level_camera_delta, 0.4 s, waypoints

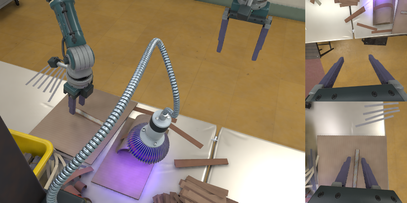R -227 670 596, -23 96 14, 52 0 86, 33. L 227 454 601, 0 100 0, -93 0 36, 80. Camera 710, 1 73 68, 100 -1 0

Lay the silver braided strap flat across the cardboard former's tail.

R502529502 L500500500
